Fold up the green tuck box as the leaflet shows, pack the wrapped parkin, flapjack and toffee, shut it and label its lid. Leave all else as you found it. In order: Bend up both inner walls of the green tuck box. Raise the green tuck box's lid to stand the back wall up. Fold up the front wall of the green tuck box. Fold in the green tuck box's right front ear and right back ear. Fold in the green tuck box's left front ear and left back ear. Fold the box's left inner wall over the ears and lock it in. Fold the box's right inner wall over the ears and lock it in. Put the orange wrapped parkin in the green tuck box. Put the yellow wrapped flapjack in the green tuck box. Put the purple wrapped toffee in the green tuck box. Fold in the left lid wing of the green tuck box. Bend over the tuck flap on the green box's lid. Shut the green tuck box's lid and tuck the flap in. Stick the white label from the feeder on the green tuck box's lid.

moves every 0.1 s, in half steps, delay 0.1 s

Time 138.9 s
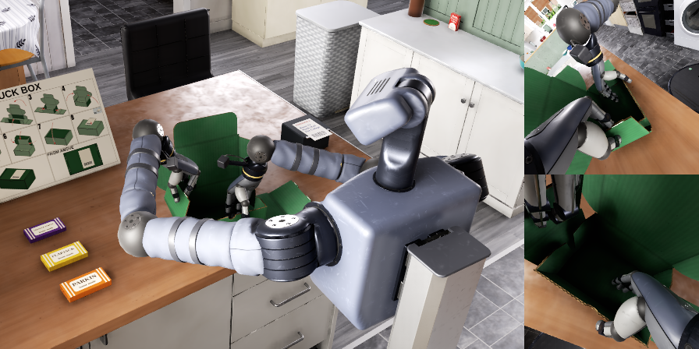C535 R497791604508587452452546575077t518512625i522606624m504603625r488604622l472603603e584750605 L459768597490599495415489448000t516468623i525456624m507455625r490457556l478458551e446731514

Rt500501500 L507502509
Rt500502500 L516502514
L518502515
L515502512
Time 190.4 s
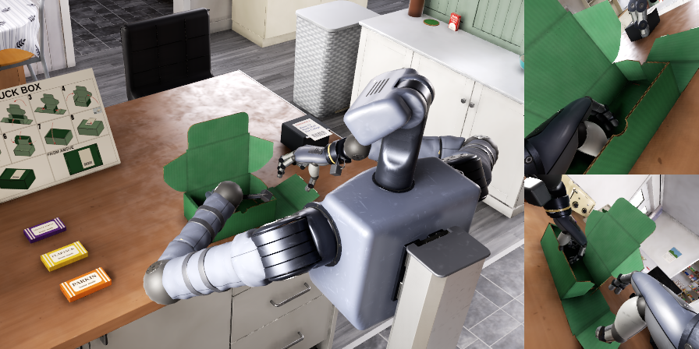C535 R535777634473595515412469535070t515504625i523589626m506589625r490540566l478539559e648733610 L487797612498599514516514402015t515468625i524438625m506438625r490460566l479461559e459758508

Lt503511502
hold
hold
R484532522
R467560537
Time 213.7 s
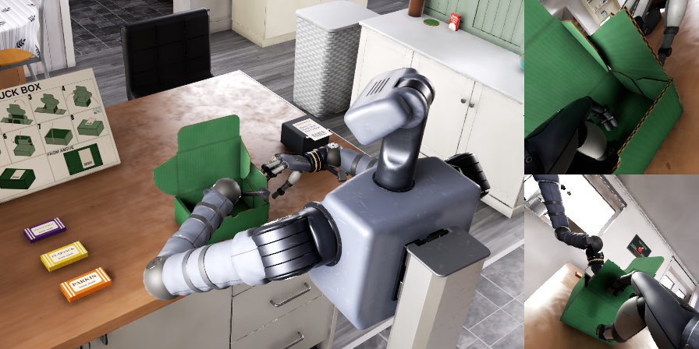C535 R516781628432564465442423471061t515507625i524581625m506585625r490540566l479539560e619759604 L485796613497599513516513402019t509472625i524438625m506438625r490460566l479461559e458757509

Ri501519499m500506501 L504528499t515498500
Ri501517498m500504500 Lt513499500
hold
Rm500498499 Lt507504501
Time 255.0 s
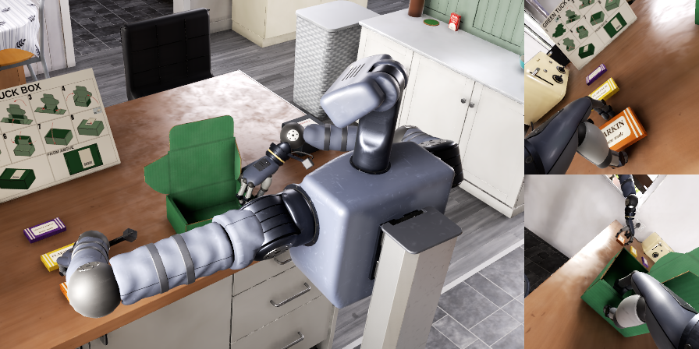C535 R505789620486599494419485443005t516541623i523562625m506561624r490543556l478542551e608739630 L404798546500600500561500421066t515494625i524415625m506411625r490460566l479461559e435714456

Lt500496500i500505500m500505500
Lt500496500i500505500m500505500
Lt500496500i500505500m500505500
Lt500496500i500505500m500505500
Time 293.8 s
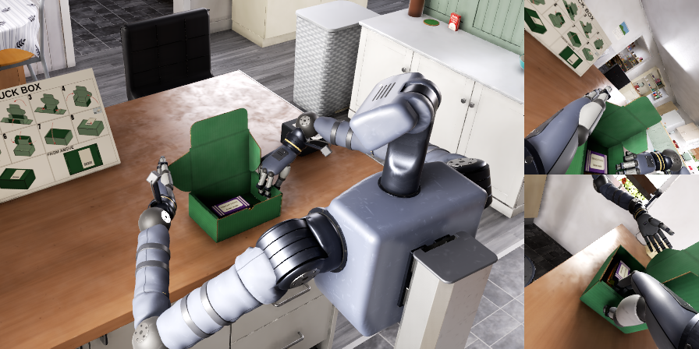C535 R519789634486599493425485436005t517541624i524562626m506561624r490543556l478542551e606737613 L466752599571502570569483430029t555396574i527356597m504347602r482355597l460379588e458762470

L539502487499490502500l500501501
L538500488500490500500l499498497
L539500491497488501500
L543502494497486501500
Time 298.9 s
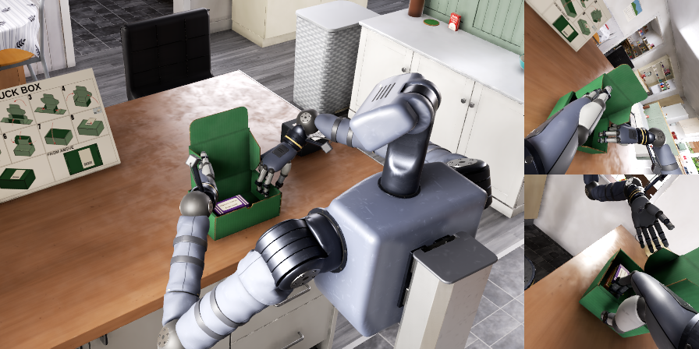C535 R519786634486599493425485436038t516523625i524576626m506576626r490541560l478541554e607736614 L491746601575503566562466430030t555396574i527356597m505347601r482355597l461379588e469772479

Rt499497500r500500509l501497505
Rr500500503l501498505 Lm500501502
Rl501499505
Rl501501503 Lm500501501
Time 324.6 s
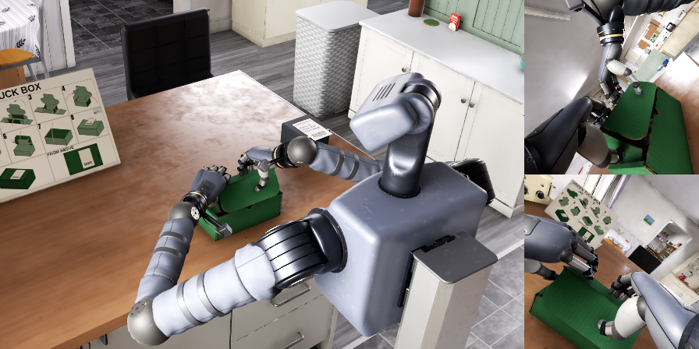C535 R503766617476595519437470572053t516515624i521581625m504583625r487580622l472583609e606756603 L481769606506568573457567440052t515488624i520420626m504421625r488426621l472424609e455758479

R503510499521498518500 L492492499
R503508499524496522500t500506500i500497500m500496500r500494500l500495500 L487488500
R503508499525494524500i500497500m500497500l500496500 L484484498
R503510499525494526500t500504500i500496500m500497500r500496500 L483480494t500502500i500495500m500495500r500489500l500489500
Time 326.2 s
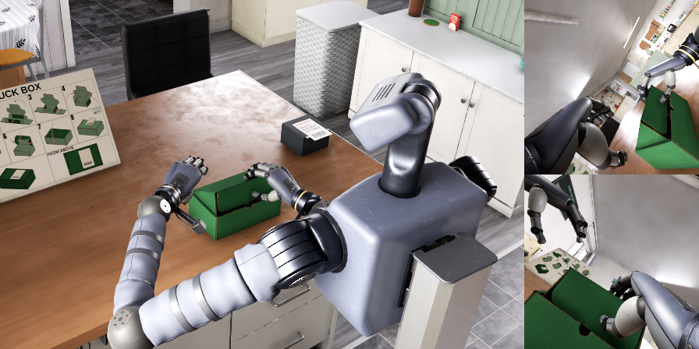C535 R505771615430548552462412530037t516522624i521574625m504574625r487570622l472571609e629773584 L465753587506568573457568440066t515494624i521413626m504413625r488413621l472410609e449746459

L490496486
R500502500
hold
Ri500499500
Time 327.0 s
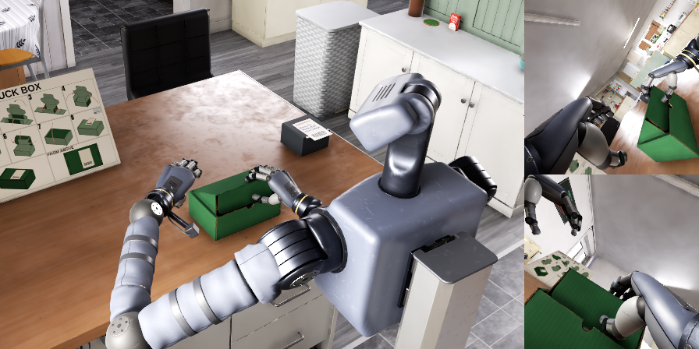C535 R505772615428546552464411529038t516521624i521574625m504574625r487570622l472571609e629774583 L463752584506568573457568440066t515494624i521413626m504413625r488413621l472410609e449746457

hold
hold
R499500502499500497500
R500496500491504490500
R501490498482508479500
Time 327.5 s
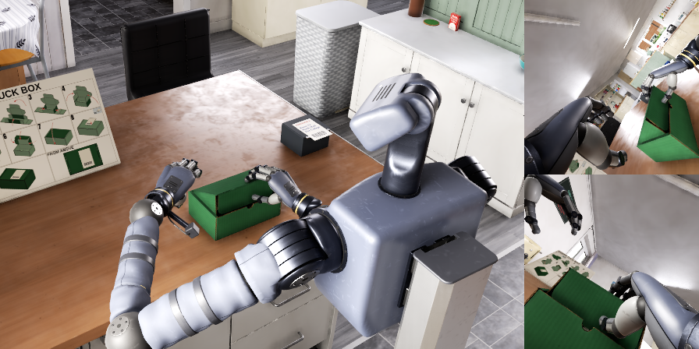C535 R505772615429548552463412531039t516520625i521574625m504574625r487570622l472571609e629773584 L463751584506568573457568440066t515494624i521413626m504413625r488413621l472410609e449745457

R501488496478508473500
R499490496476508472500t499502499i500498500m500499500l500499500
R499492496476508472500e469470540
R499490496477508470500e460470539
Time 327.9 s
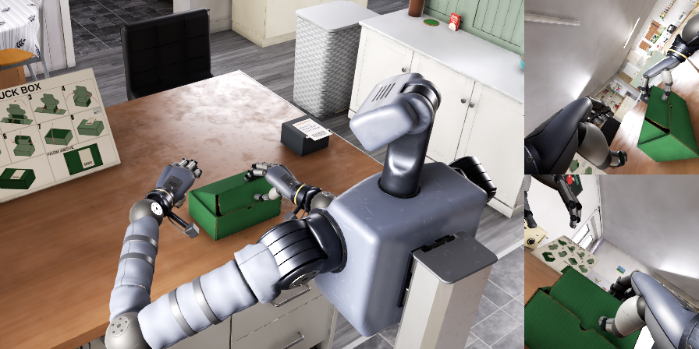C535 R506770614444568546450427547038t516521624i521574625m504573625r487570622l472571609e624768592 L463751584506568573457568440066t515494624i521413626m504413625r488413621l472410609e449745457

R499490497477510470500t500497500i500502500m500502500r500507499l500508500e454472532
R497490497476510472500r500509499
R497492497475508474500m500502500r500507500
R499496497475506474500r500501500
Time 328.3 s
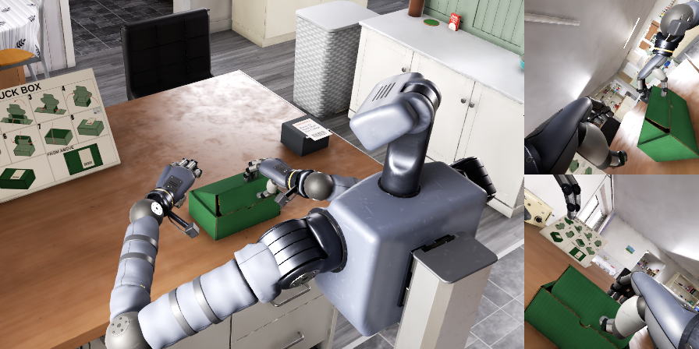C535 R506769613463586536440448561042t515519624i521576626m504575625r487577621l472577609e614763597 L463751584506568573457568440066t515494624i521413626m504413625r488413621l472410609e449745457

R502506494479504475500
R503516492480502478500
R502522494480500480500
R501522496477500481500i500498500
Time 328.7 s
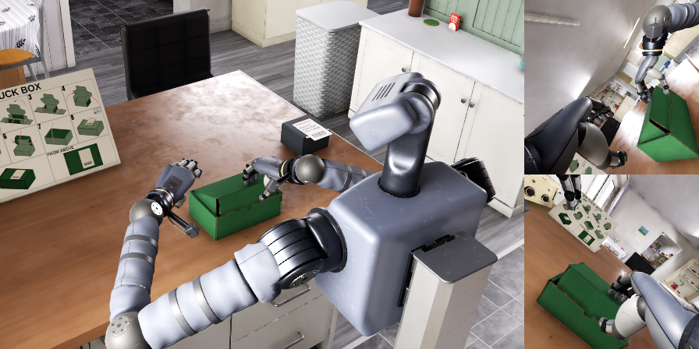C535 R507771611479595523435469569043t515518624i521577626m504577625r487577621l472578609e607760599 L463751584506568573457568440066t515494624i521413626m504413625r488413621l472410609e449745457

R501524498476500478500
R500522500475500476500i500499500e471484509
R499518502476500478500m500498500e471482511
R500518500478500479500
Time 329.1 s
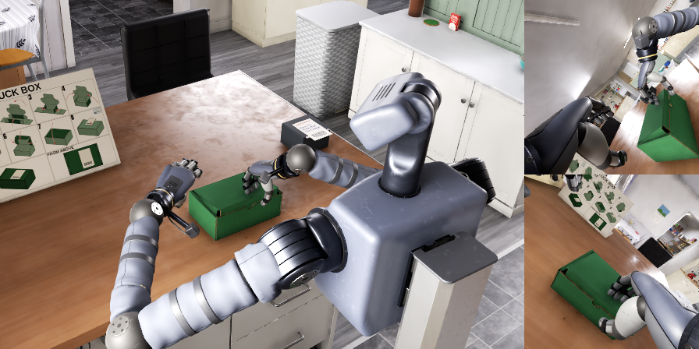C535 R508776610496600505431493572043t515518624i521576626m504577625r487577621l472578609e602757601 L463752584506568573457568440066t515494624i521413626m504413625r488413621l472410609e449745457

R500514500484500486500
R500508500492500493500
R500504500497500497500m500501500
hold
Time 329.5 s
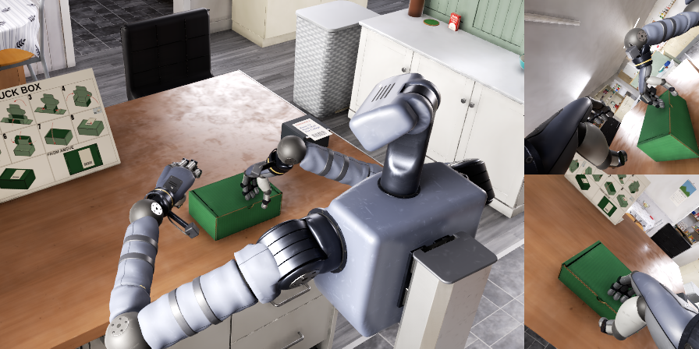C535 R508778610504600495431506572042t515518624i521576626m504575625r487577621l472578609e599756601 L463751584506568573457568440066t515494624i521413626m504413625r488413621l472410609e449746457

hold
R506480500t500504500i500494500m500495500r500495500l501494500
R513460500
R521450506502500501500t500504500i500494500m500495500r500495500
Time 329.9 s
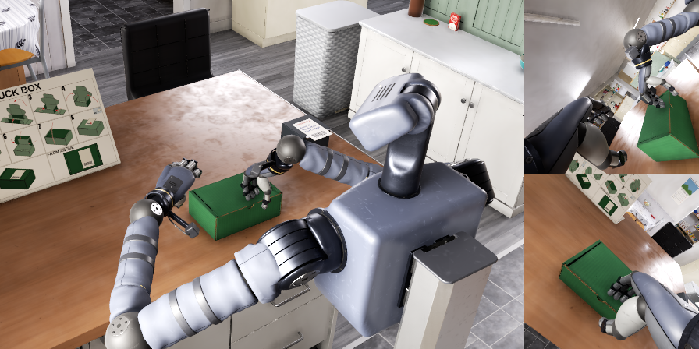C535 R509775610505600495431507572038t515520624i521573626m504573625r487574621l472575609e599755602 L463752584506568573457568440066t515494624i521413626m504413625r488413621l472410609e449746457

R527456512503500503500t500504500i500496500m500495500r500495500l500496500
R544466531508502507500i500497500
R559480547513502511500t500504500
R572490560516502514500t500505499i500496499m500498499
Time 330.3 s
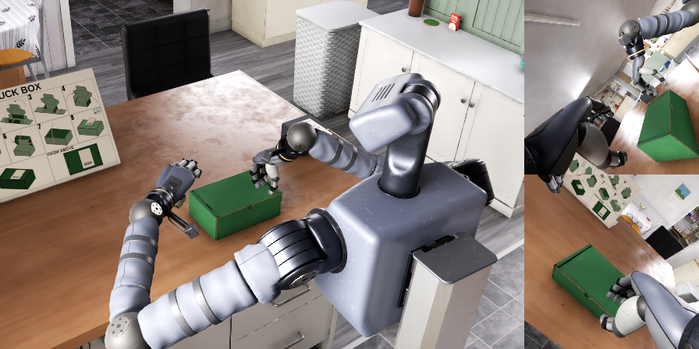C535 R516767615501600500432501573028t516524624i521568626m504568625r487568621l473570609e608753605 L463752584507568573457568440066t515494624i521413626m504413625r488413621l472410609e449746457

R579494565518504515500t499502500i500499500m500500499e608496501
R582496568520504516500i500501500m500501500
R580496567520504516500m500501501
R580496567520502516500i500501500
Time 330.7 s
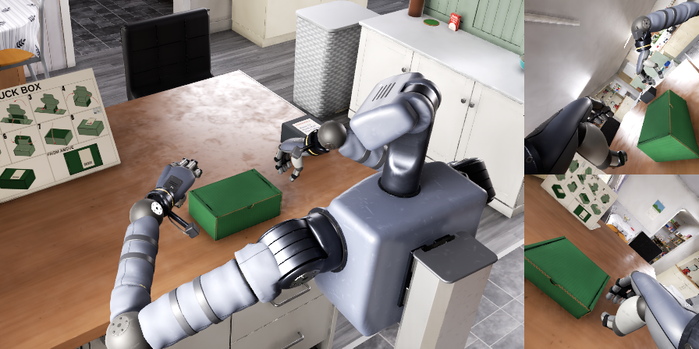C535 R532766630490599513434483574025t515527624i521567625m504568625r487568621l473570609e632752604 L464751584507568573457568440066t515494624i521413626m504413625r488413621l472410609e449745457

R579496569520502516500
R579496569518504515500
R579496569517504517500
R579498569519504518500
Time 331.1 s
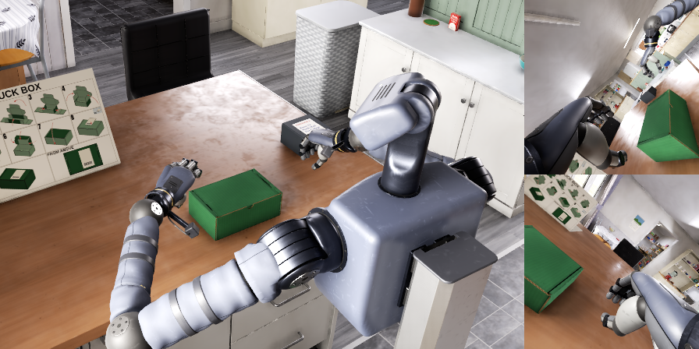C535 R549764645479594527439465571026t515527624i521567625m504568626r487568621l473570609e653748597 L463751584507568573457568440066t515494624i521413626m504413625r488413621l472410609e449745457

R580498567520504516500e581460466
R580496567520504516500
R577496569520502516500
R575500568519502518500
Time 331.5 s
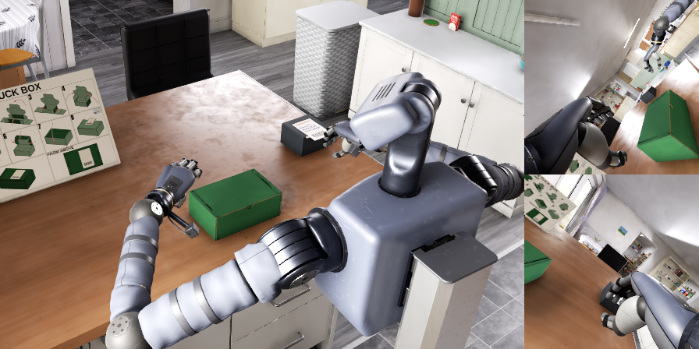C535 R566764660468586541446448567026t515527624i521567625m504568626r487568621l473570609e669739590 L463751584507568573457568440066t515494624i521413626m504413625r488413621l472410609e449745457

R568500570519504518500
R547508570520502516500
R521518571522502516500
R488532574522502516500
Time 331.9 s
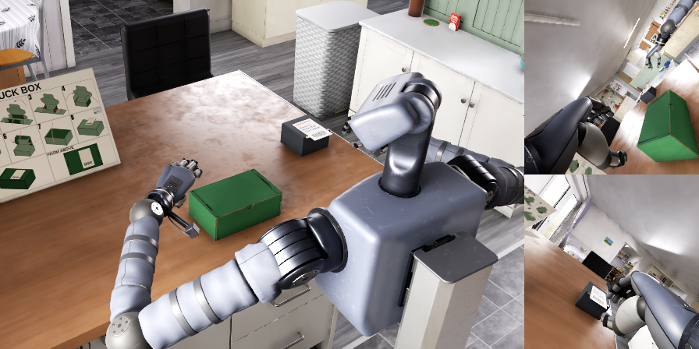C535 R578764676459574553454433559026t515527624i521567625m504568626r487568621l473570609e669745586 L464751584506568573457568440066t515494624i521413626m504413625r488413621l472410609e449745457

R464538570519502513500
R467526543512500509500
hold
R499498497
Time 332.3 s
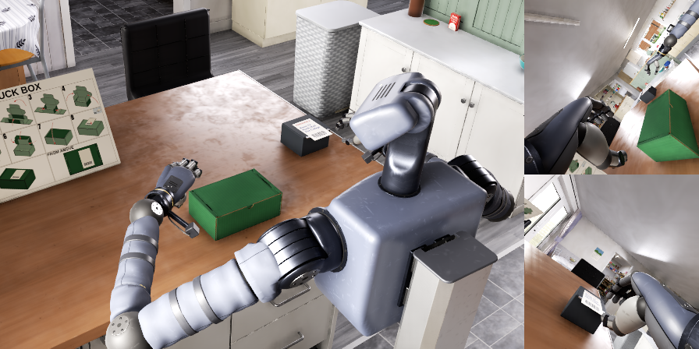C535 R572770688453565560461424551026t515527624i521567625m504568626r487568621l473570609e657756587 L463752584506568573457567440066t515494624i521413626m504413625r488413621l472410609e449745457

hold
hold
hold
R497502501
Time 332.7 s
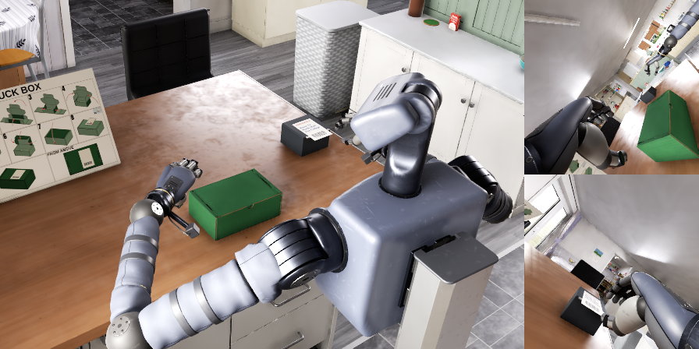C535 R573770688453564561461423551026t515527624i521567625m504568626r487568621l473570609e657757587 L464751584506568573457568440066t515494624i521413626m504413625r488413621l472410609e449745457

hold
R500500500
hold
hold
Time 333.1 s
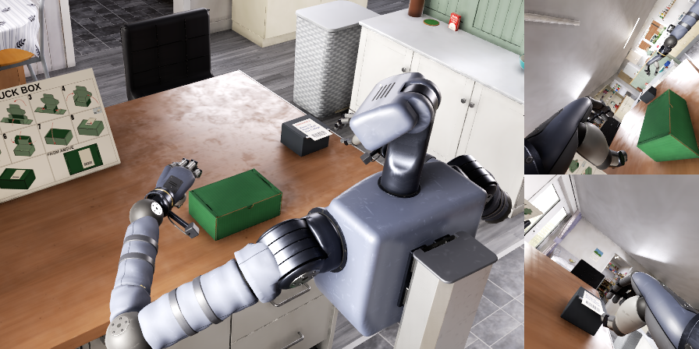C535 R572770688453564561461423551026t515527624i521567625m504568626r487568621l473570609e657757587 L463751584506568573457568440066t515494624i521413626m504413625r488413621l472410609e449745457

hold
R494520511508500507500
R488540521519502513500
R485554524520502516500
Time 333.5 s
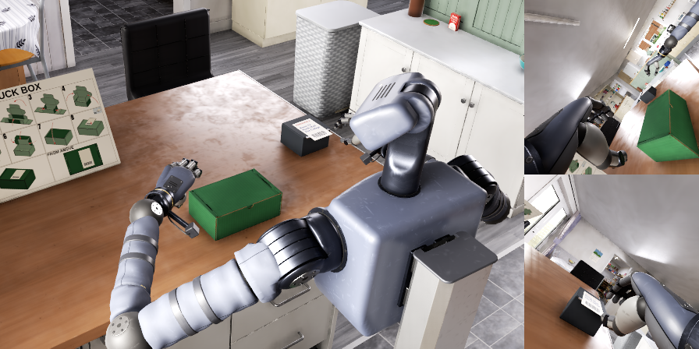C535 R571772690451560563463420548026t515527624i521567625m504568626r487568621l473570609e650764585 L464751584506568573457568440066t515494624i521413626m504413625r488413621l472410609e449745457

R483552524520500514500
R480538525516500510500
R480522525510500508500
R482510525506502506500
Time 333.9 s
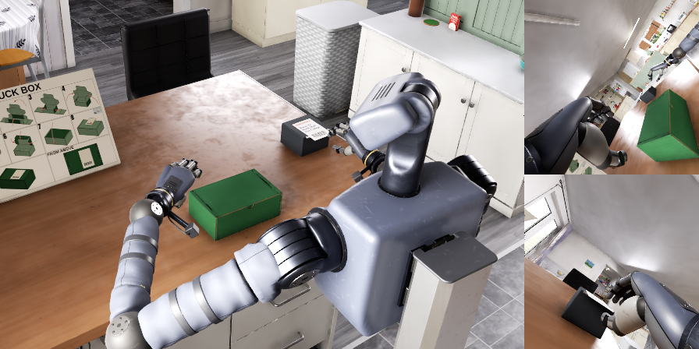C535 R567781695446547570471412537026t515527624i521567625m504568626r487568621l473570609e635771584 L463752584506568573457568440066t515494624i521413626m504413625r488413621l472410609e449745457

R483506524
R481500523502500501500
R484498522
R484500522
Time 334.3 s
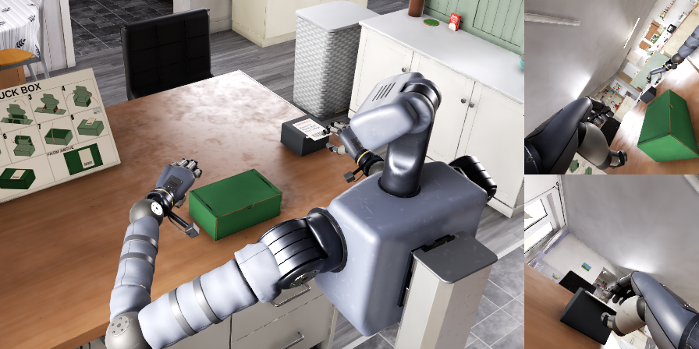C535 R563782700446544572473410535026t515527624i521567625m504568626r487568621l473570609e628770589 L463751584506568573457568440066t515494624i521413626m504413625r488413621l472410609e449745457

R484500520
R491500514
hold
hold
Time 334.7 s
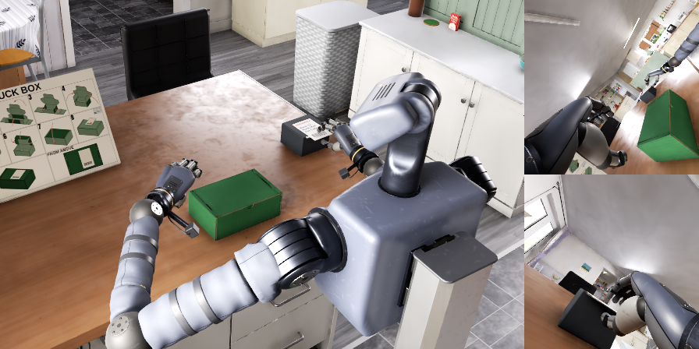C535 R561782704446544572473410535026t515527624i521567625m504568626r487568621l473570609e624768591 L463752584506568573457568440066t515494624i521413626m504413625r488413621l472410609e449745457

hold
hold
hold
R503498499
hold
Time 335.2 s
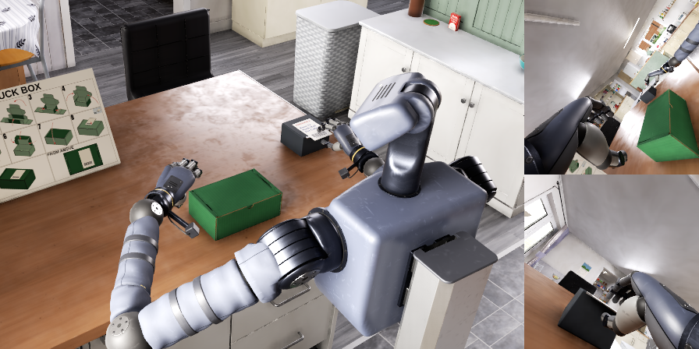C535 R561782704446544572473410535026t515527624i521567625m504568626r487568621l473570609e625768591 L463752584506568573457568440066t515494624i521413626m504413625r488413621l472410609e449745457

hold
hold
hold
Rt500504500i500495500m500494500r500496500l500495500
hold
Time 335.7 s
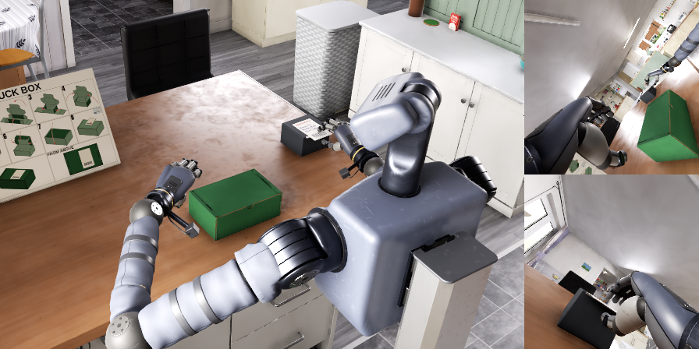C535 R561782704446544572473410535024t515527624i521567625m504567626r487567621l473569609e625768591 L463752584506568573457568440066t515494624i521413626m504413625r488413621l472410609e449745457

Rt500504500i500495500m500494500r500496500l500495500
Rt500504500i500495500m500494500r500496500l500495500
Ri500495500m500494500r500496500l500495500
Rt500504500i500495500m500494500r500495500l500495500
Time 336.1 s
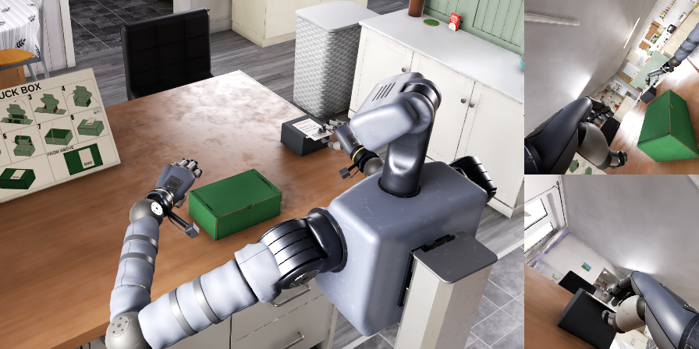C535 R561782704446544572473410535011t515532624i521560626m504558626r487562621l472562609e625768591 L463751584506568573457568440066t515494624i521413626m504413625r488413621l472410609e449745457

Rt500504500i500494500m500494499r500495500l500495500
Rt500504500i500494500m500494499r500495500l500495500
Rt500504500i500494500r500495500l500495500
Rt500504500m500500499r500495500l500496500
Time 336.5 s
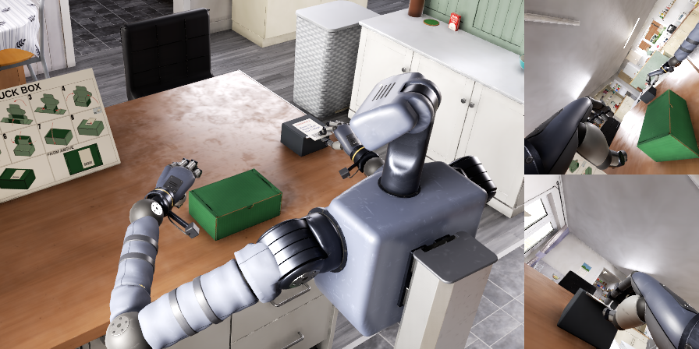C535 R561782704446544572473410535002t515536624i521553626m504553626r487556621l472556609e625768591 L463751584506568573457568440066t515494624i521413626m504413625r488413621l472410609e449745457

Rt500503500m500501500r500495500
Rt501505498i499496498m500498499r500493500l500495500
Rt501510496i499493497m500496499
Rt501514494i499491496m500495498r501498499
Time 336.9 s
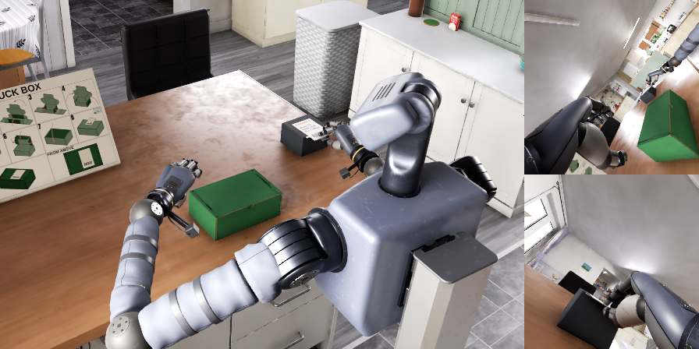C535 R561782704446544572473410535000t515538624i521552626m504552625r487550622l472550609e625768591 L463751584506568573457568440066t515494624i521413626m504413625r488413621l472410609e449745457

Rr501497499
Re493506495
Rt501513496r500498499e486510491
Rr500497498e484512490
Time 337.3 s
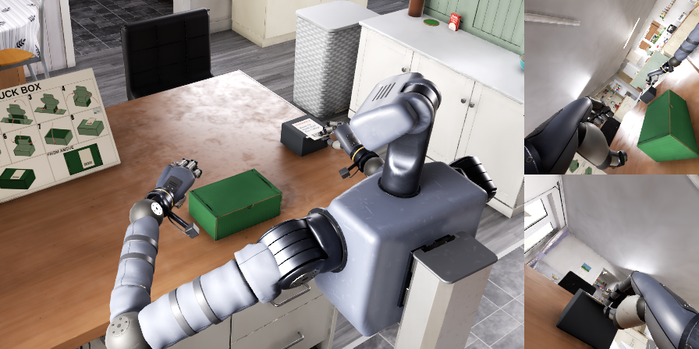C535 R561782704446544572473410534000t515539624i521551625m504552625r487550622l472549609e623769590 L463752584506568573457568440066t515494624i521413626m504413625r488413621l472410609e449745457

Re482510491
Re480508491
Re480508491
R501498498
